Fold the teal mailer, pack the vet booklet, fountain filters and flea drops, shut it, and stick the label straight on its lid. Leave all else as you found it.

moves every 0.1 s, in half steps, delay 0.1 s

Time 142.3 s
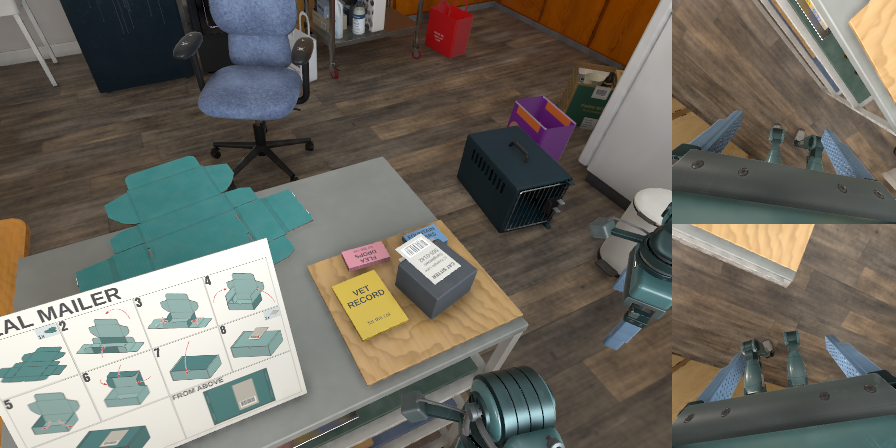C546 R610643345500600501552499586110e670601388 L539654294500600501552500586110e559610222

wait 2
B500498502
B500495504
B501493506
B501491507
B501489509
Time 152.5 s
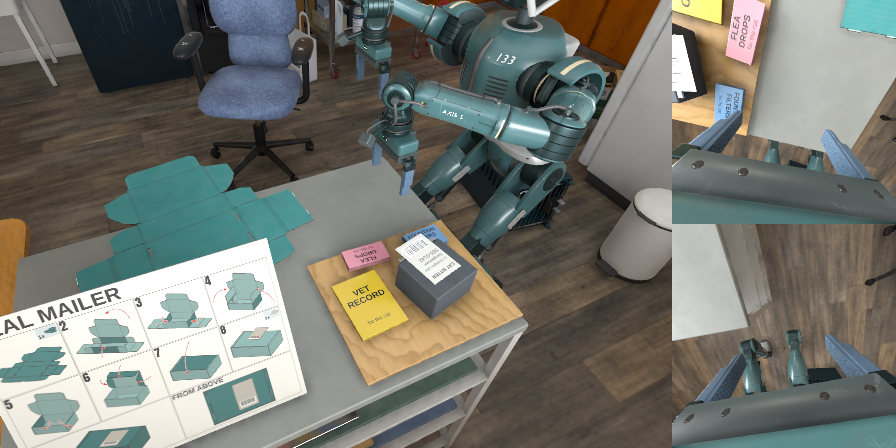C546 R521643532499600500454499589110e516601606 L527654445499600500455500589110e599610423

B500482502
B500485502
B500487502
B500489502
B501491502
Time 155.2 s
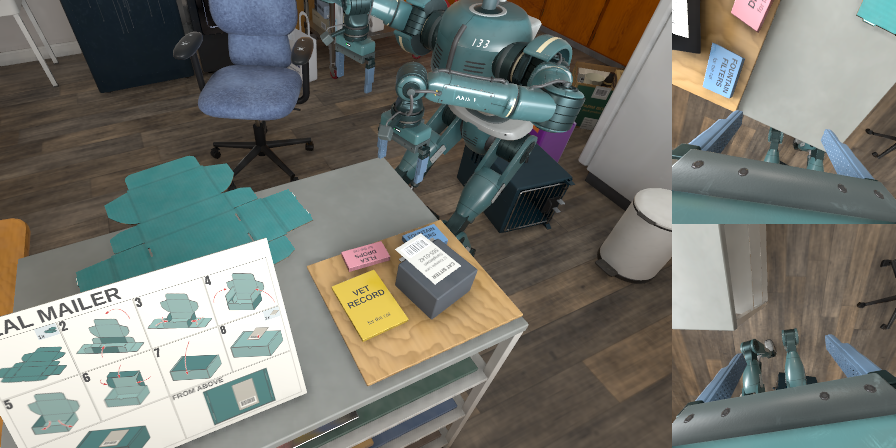C546 R509643534499600500433499574110e485601604 L537654452499600500433500574110e612610450

B502469548
B502467550
B502465551
B502464553
B502464555
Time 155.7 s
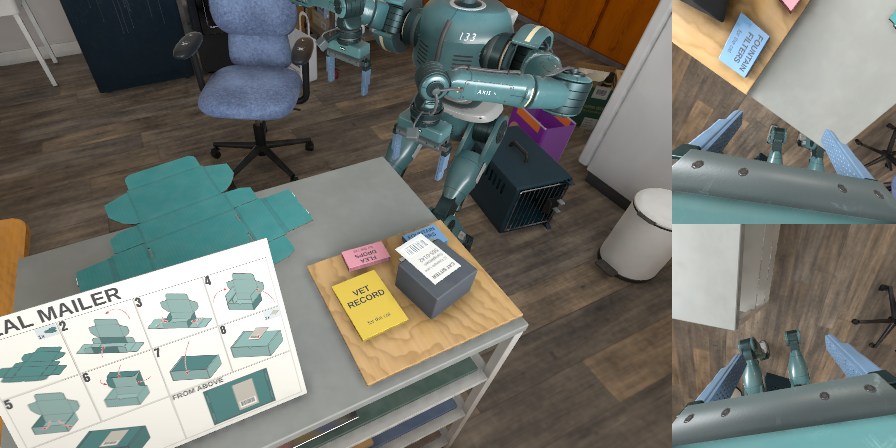C546 R504643529499600500421499562110e467601593 L547654453499600500421500562110e622610466

B503463556
B503461557
B503461558
B502461558
B503461558
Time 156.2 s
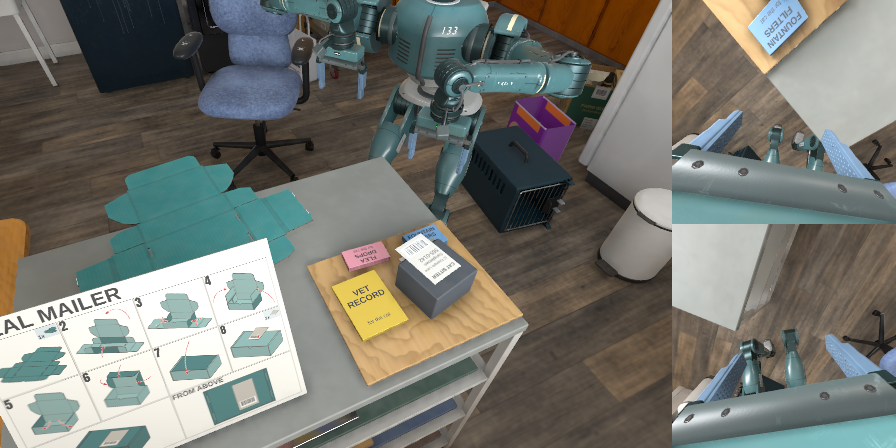C546 R500643522499600500410499543110e450601576 L558654457499600500410500543110e629610486

B503461558
B503462558
B502462558
B502462557
B503462556
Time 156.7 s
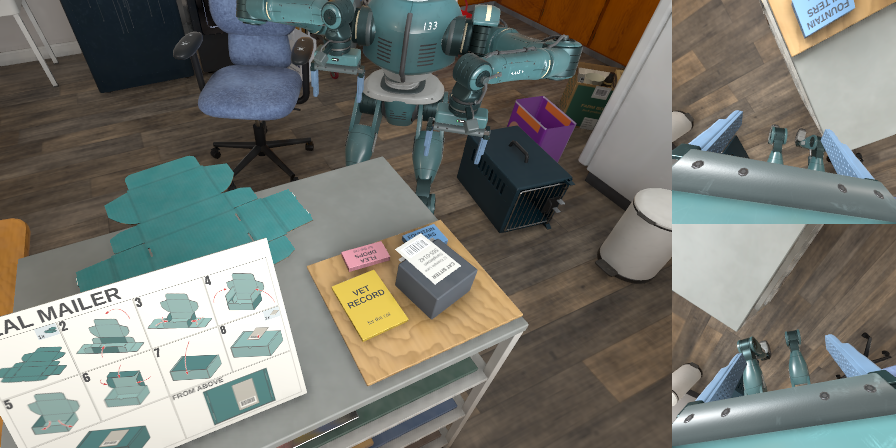C546 R498643514499600499402499521110e437601555 L569654464499600499402500522110e631610508

B503463555
B502465553
B502466551
B502467549
B502468547
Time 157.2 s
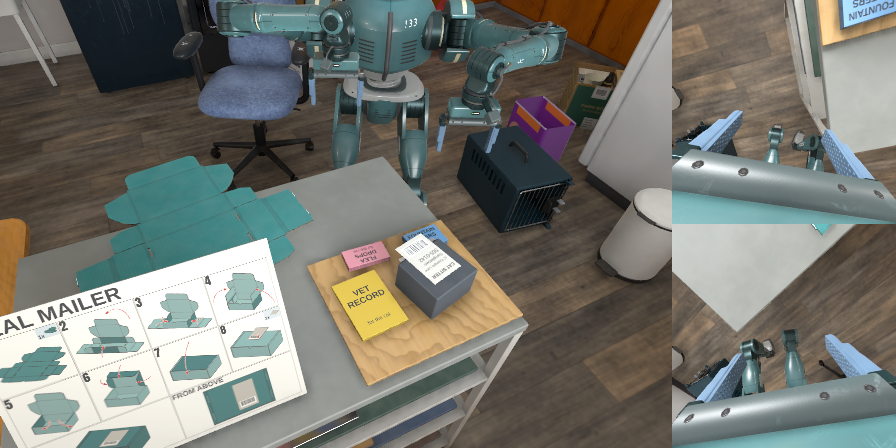C546 R498643506499600499400499501110e429601534 L578654472500600499400500501110e629610527

B502470545
B501472543
B501474540
B501475536
B501477534
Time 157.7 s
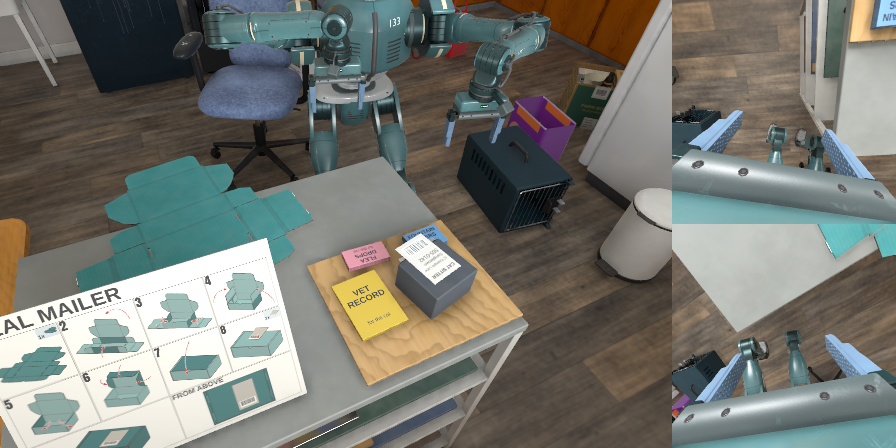C546 R498643500499600499401499484110e426601517 L583654480500600499401500485110e625610542

B501480531
B501482527
B501484523
B500486520
B500489517
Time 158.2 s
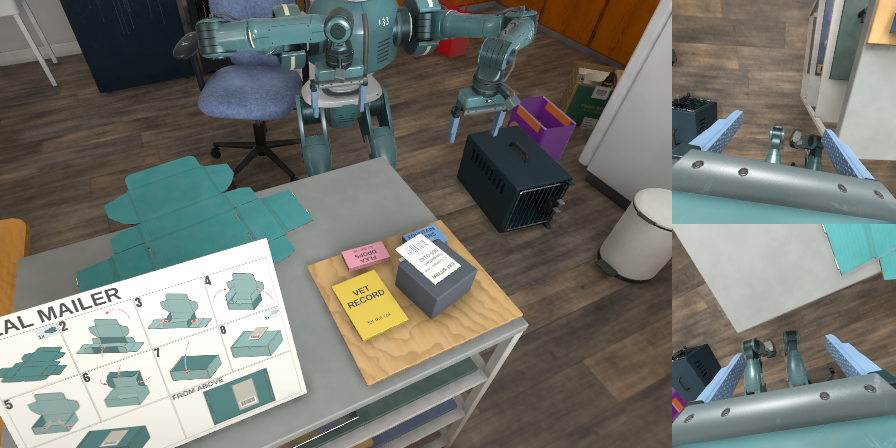C546 R499643496500600499404499474110e426601506 L585654485500600499403500474110e621610551

B500492513
B500494509
B500496505
hold
B500499500
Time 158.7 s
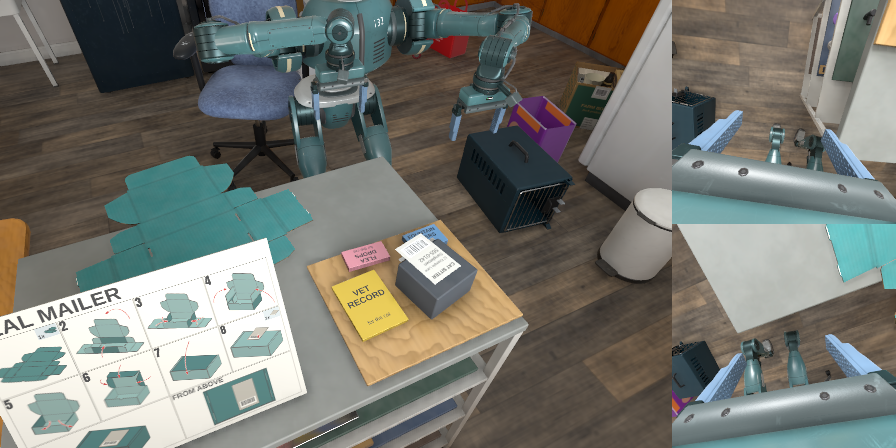C546 R499643495500600499405499470110e426601502 L586654487500600499404500470110e619610554

B500496500
B500493501
B500491502
B500489502
B500487501
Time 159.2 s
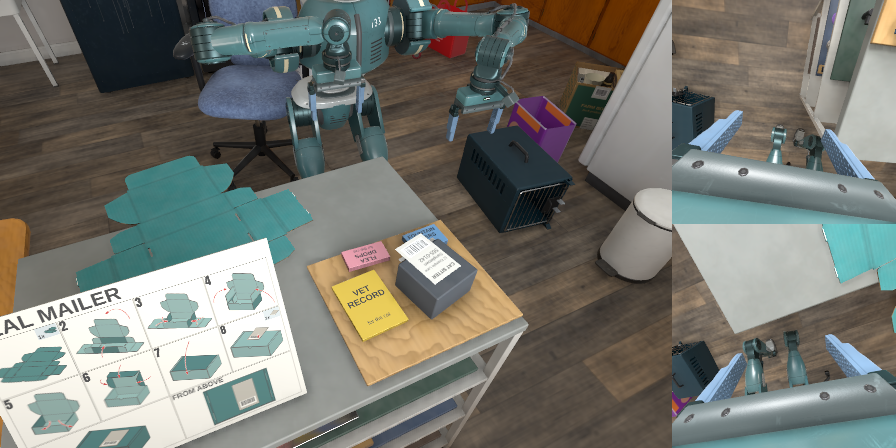C546 R496643494500600499405499470110e422601501 L583654486500600499405500470110e616610553

B499484502
B499482502
B499480502
B500478503
B500476503
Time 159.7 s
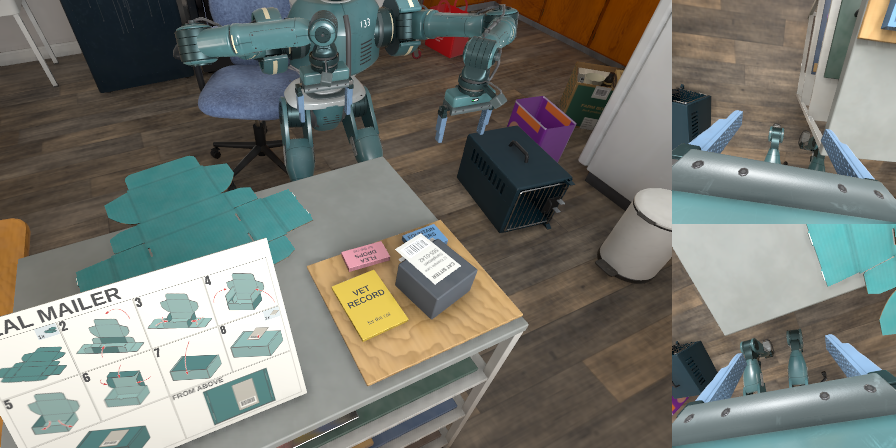C546 R487643491500600499405499469110e413601497 L574654484500600499405500469110e606610551

B499474503
B499473504
B499471504
B499469504
B499468504
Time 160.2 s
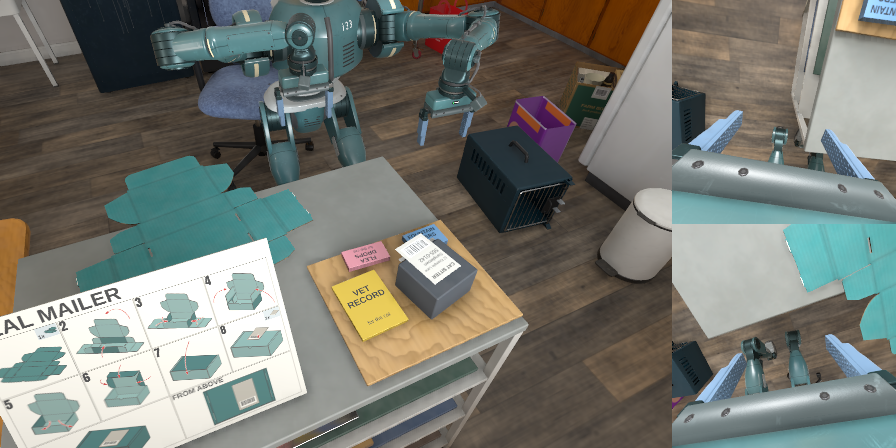C546 R475643487500600499405499468110e400601492 L562654481500600499405500468110e592610548

B499467504
B499465504
B499464504
B499463505
B499463505
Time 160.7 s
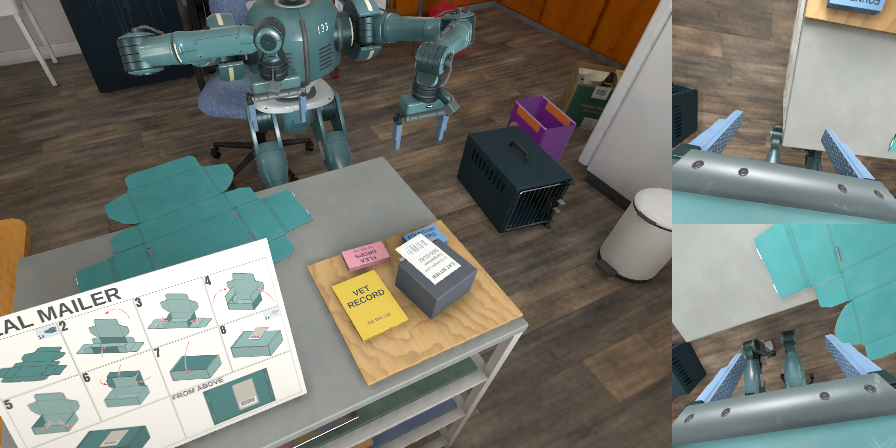C546 R457643481500600499406499466110e383601485 L544654476500600499406500466110e574610544

B499462505
B499461504
B499461505
B499461505
B498461505
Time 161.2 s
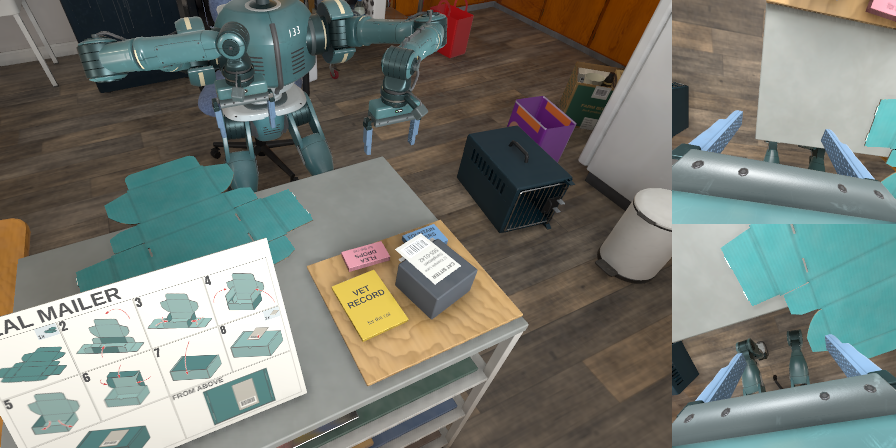C546 R440643474500600499407499464110e364601477 L527654471500600499406500465110e554610540

B498461505
B499460505
B499461505
B499462504
B499463504
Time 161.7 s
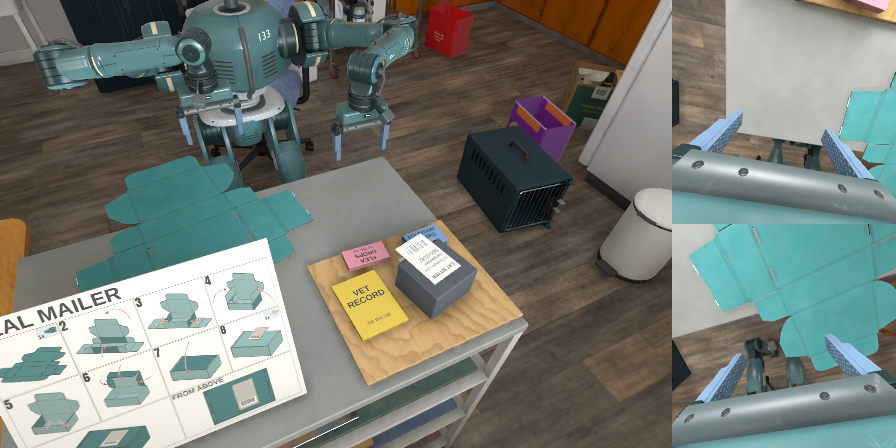C546 R421643467500600499407499463110e345601468 L508654466500600499407500463110e534610535

B499463505
B499464505
B499465504
B499467504
B499468504
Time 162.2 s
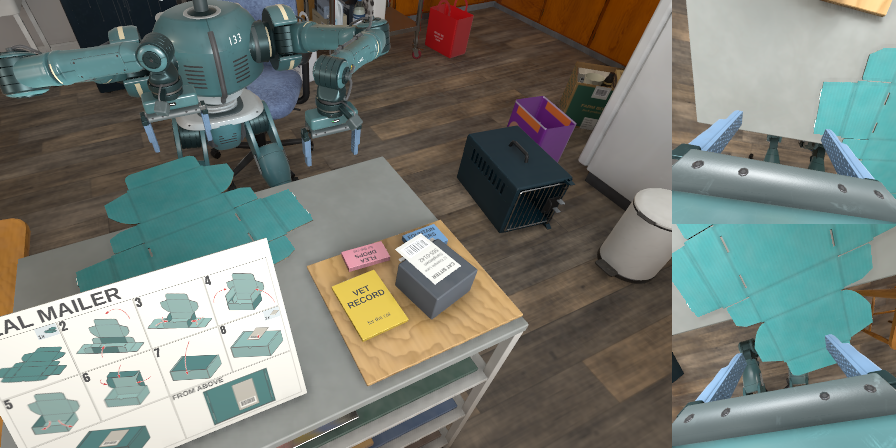C546 R403643460500600499408499461110e328601460 L490654460500600499408500461110e516610530

B499470504
B499471504
B499472503
B499474503
B500476503
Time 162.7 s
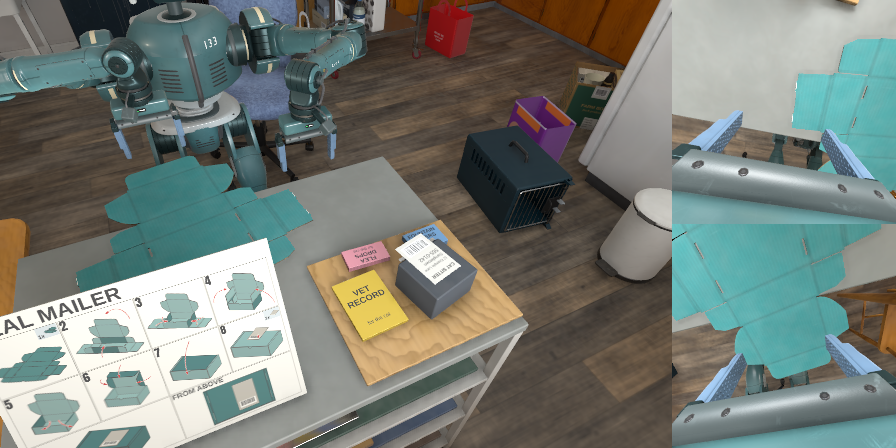C546 R390643455500600499408499460110e315601453 L477654456500600499408500460110e502610526

B500478503
B499480502
B499483502
B499485502
B500487502
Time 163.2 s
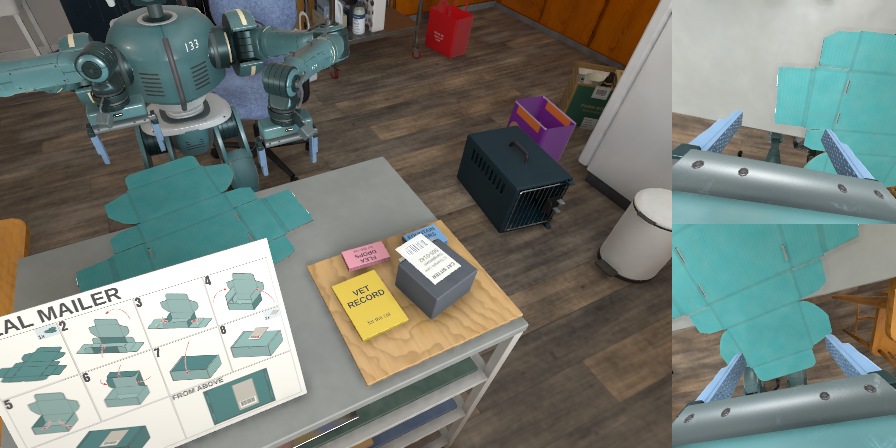C546 R381643450500600499409500459110e306601449 L468654453500600499409500459110e492610523

B500489501
B500491501
B500494501
B500496501
hold
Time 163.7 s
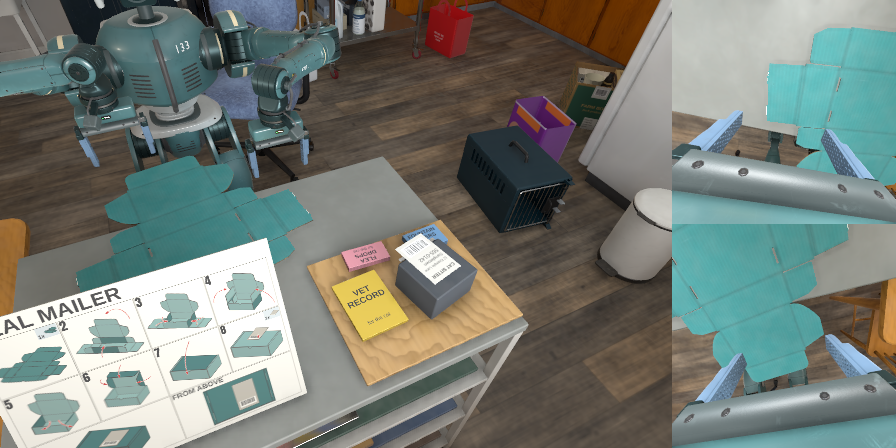C546 R377643448500600499409499458110e303601447 L464654451500600499409500459110e489610521

hold
hold
hold
Le503518496
Le504532494
Le502540490
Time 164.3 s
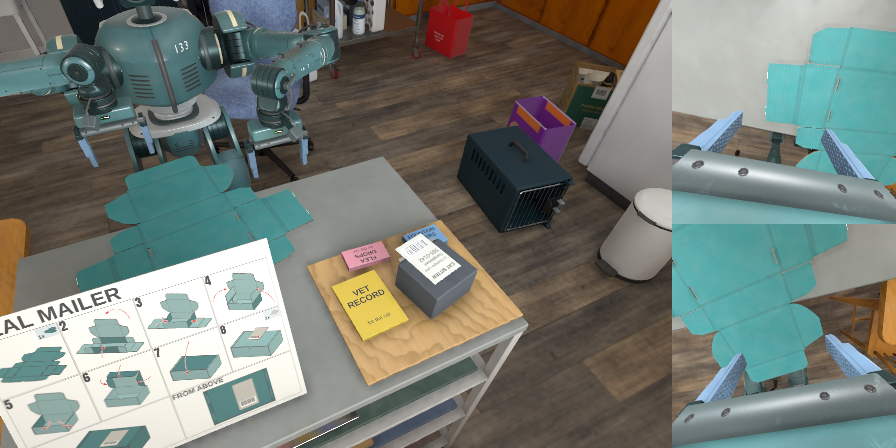C546 R377643448500600499409499458110e303601447 L464654451500600499409500459110e489613521

Le501544488
Le498544487
R502502499500502500474 L499502503498500501460e500538496
R511516481510518497500 L482516527488496517460e528534540
R525528459520538495500 L460530559475492536460e558540592
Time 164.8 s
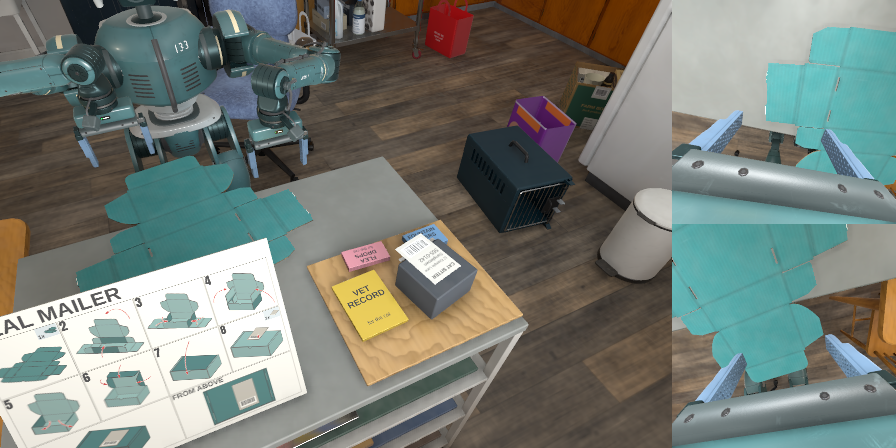C546 R378644447501600502407502464100e303603446 L462655453495600495410493458096e491624522

R533536449523548493500 L449536578469490546460
R536540447525552492500 L445536584468490549462
R536540445525552492500 L444536582469492551500
R536540445525552492500 L446534582467492551500
R536540445525552492500 L446532582467492551500
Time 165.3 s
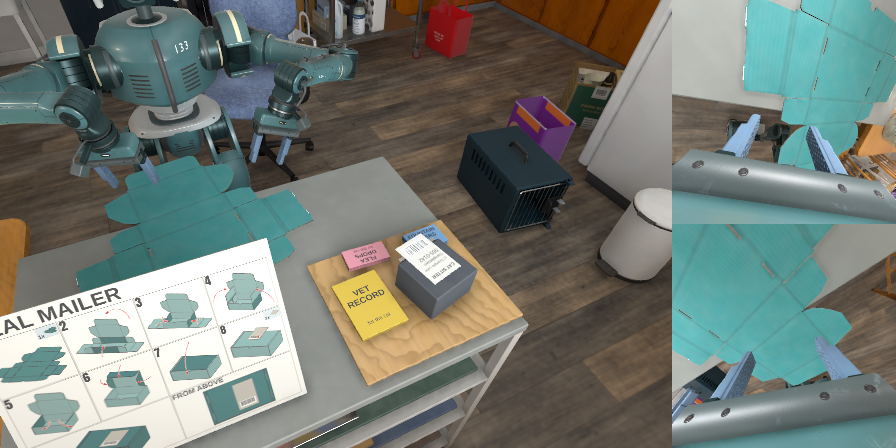C546 R387653433512597521401511508084e309611442 L449664473458585468425448460056e503637561

R536538445525550492500 L444530578468492549500
R536536445523548493500 L449532556470492548500
R535534448521546492500 L458534529470492548500
R530530452519542493500e520522495 L469534509472492543500
R526526458517538494500e521516497 L475532499477492535500
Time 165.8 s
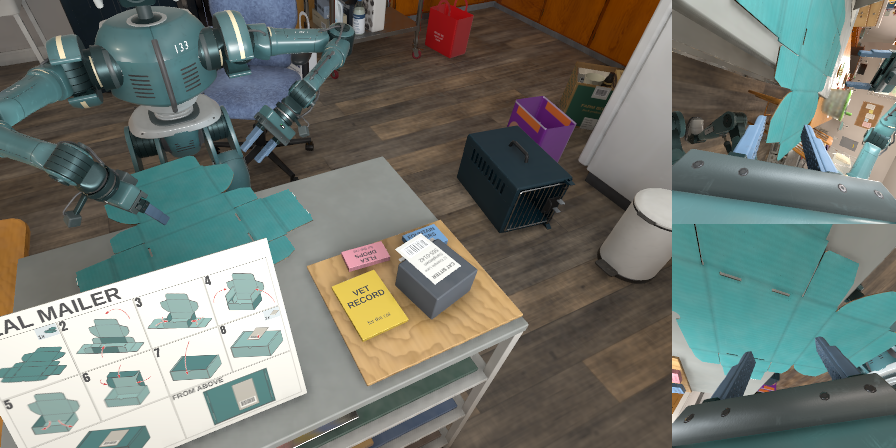C546 R397664417534588534418510557084e316620440 L436674487430542442464409478049e500634588

R526524461515534495500 L479532494478494533500
R521520465513528496500 L481528494480494527500e491556500
R515514475509522496500 L486520494485496519500e484562508
R512512483507516497500 L490518498490496516500e477566513
R510512484506514499500 L493516499492496515500e479556517
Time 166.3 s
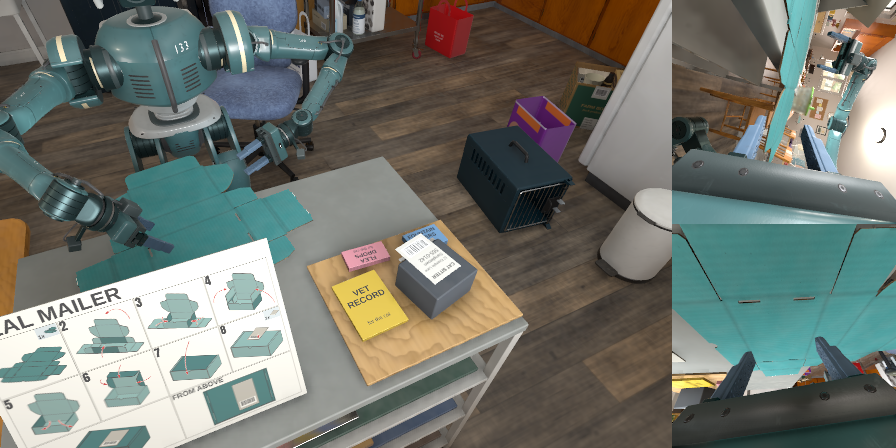C546 R402668409545582534434505575084e320624439 L432681486427517434485402491049e497649589

R510510484506514499500 L493514499491496513500e479548512
R510510484507514497500 L490514498491498513500e476552514
R510510484507514497500 L492514497491498513500e472554511
R510508484505514497500 L493512499493498512500e474546510
R506504490 L496508500496498506500
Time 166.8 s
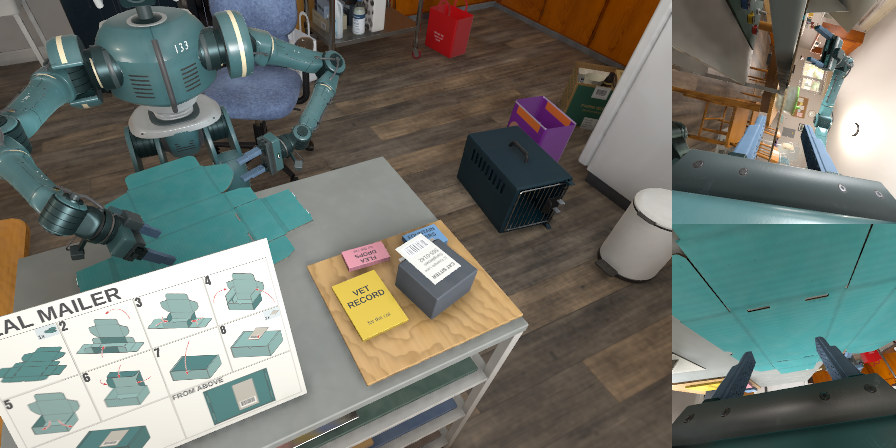C546 R405671405551579533445500584084e323626439 L430684485427502432498400499049e490662592

R501502497
hold
hold
R501524502501500502494 L480500481e490526485
R503546501 L458500460e482550467
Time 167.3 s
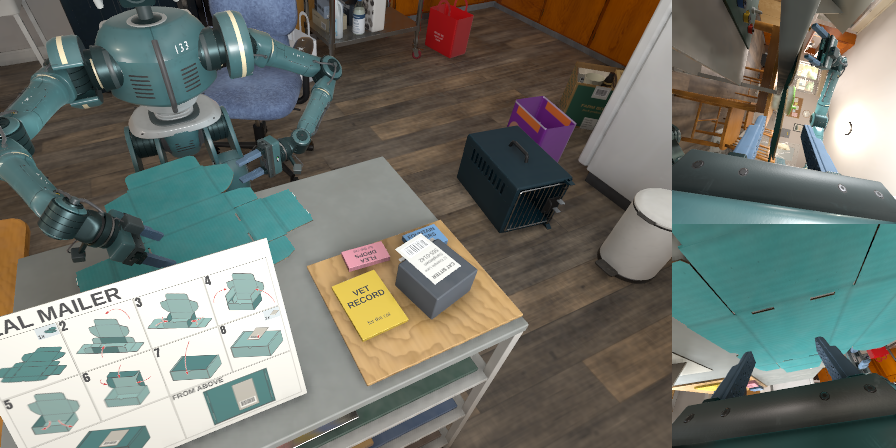C546 R406673404552579533447500585079e324628439 L427685484427500431500400500049e489666591

R503548501 L452500452e480554459
R501540502 L454500456e483548455
R501536502 L454500456e489538450
R500536500 L455498457500500500486e494526447
R500532500 L474492475496500497500
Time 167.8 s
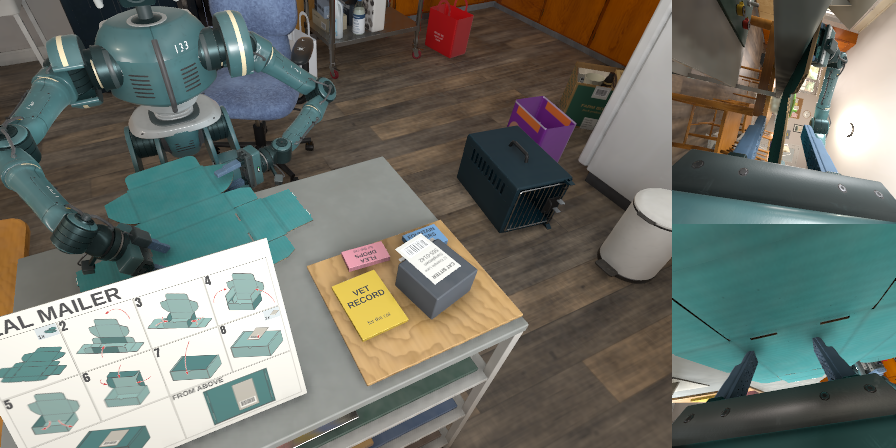C546 R406682404553578533447501585077e324632439 L413684471427499431500400501044e484678578

L494486492
L502472495512500506500
L505458491526500516500
L510448484542500526500
L515444477553500532500e556412451
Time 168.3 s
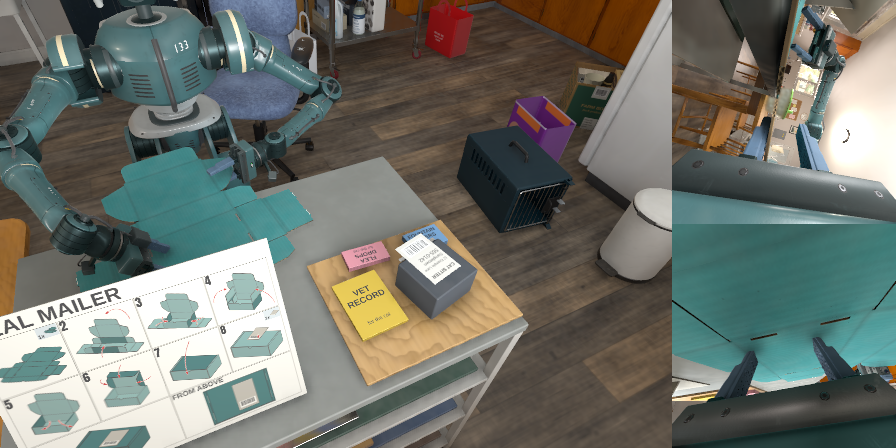C546 R406682404554578533447501585077e324632439 L414675469427504432510402483036e493668571

L522444467559500536500e545416451
L525446459563500538500e534422450
R498532501 L527450451564498540500e524430448
L531456445564498540500
L537466438567498541500
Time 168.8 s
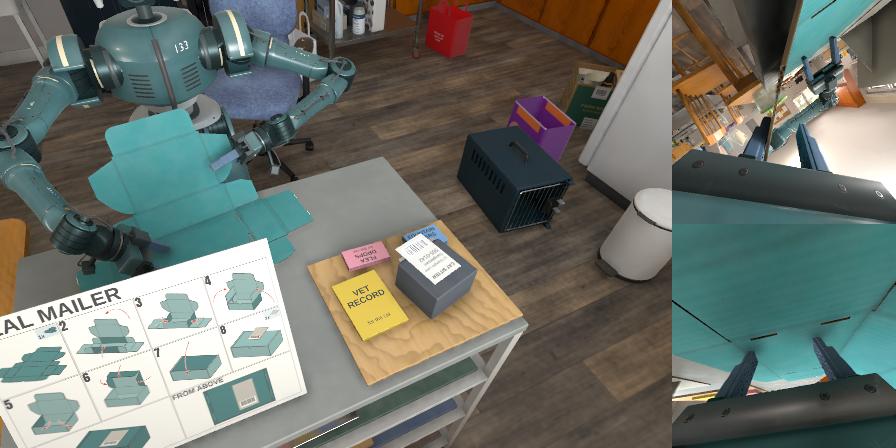C546 R406682404554578533447501585077e324632439 L421660458422517439543443430036e501647557

L539476434567498541500e496484446
L539490434563498538500e488510448
L537500438558498537500e484520448
L530506448548498530500e484522457
L524510462535500523500e485518465
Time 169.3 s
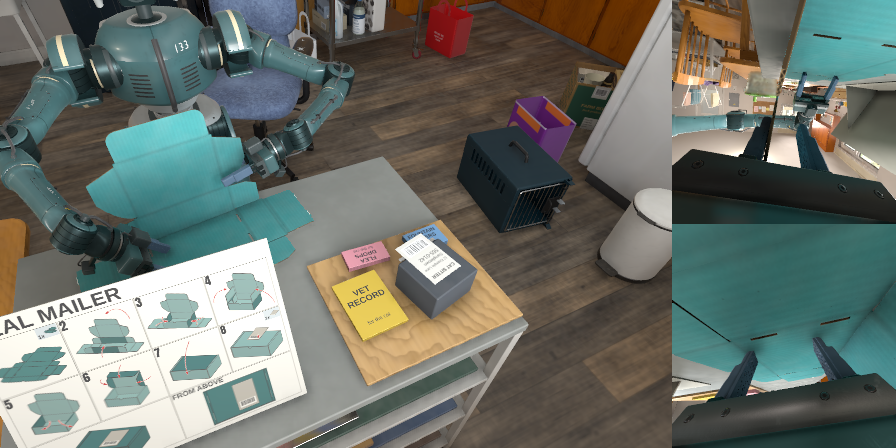C546 R406682404554578533448501585077e324632439 L430658443416521450552502415036e498648544

L515508475521500512500e490512480
L506506486509498505500e496504491
L501504493504498503500
hold
hold
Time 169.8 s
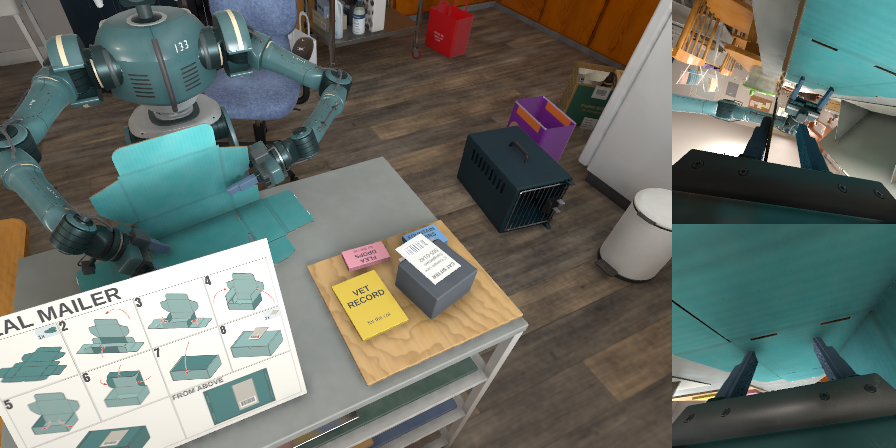C546 R406682404554578533448501585077e324632439 L431659441415521451552511415036e497649541

L485500520474500484500
L471496545446500466500
L463502560431500458500
L460514564426500453500
L460528564424500453500
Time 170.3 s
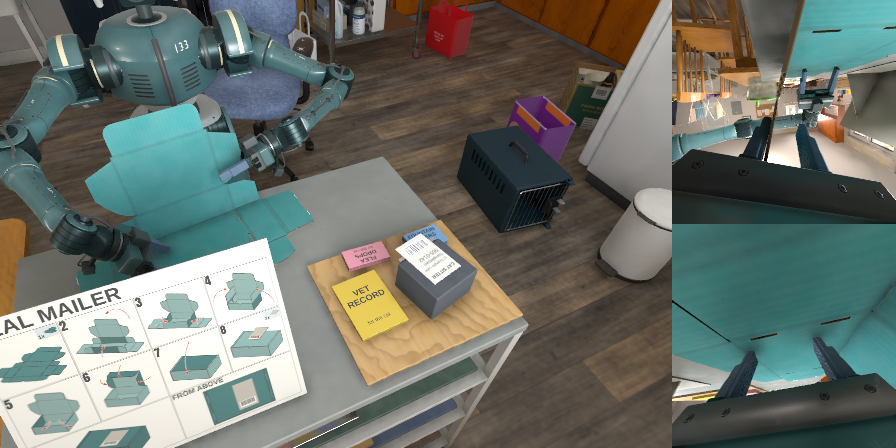C546 R406682404554578533448501585077e324632439 L423659454422519441547455424036e499652554

L461538561425502454500
L467546551433502459500
R498528501500498504515 L475546536447500468500
R490508498498500505500 L486530518469500482500
R476486492498504505500 L495512504
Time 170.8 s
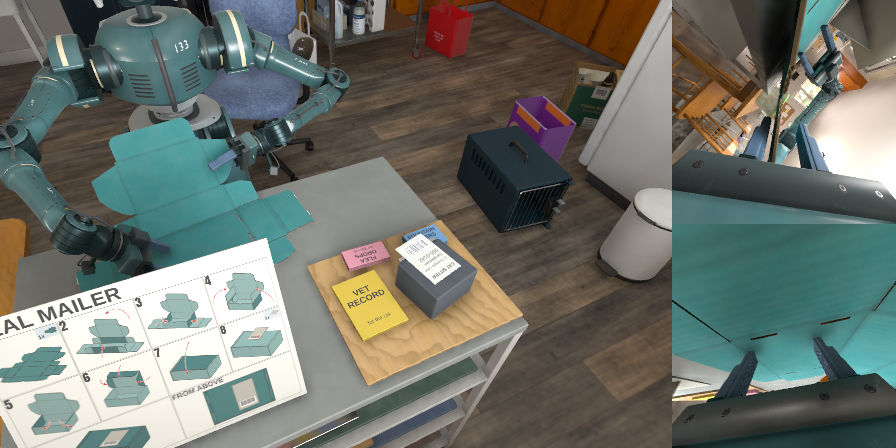C546 R406682404553578532447500585088e324632439 L416669466427509432524410463035e495664568

R439476476498514505500
R406474461496524506500
R377490453495530509500
R369502450495532509500
R399514462499526507500
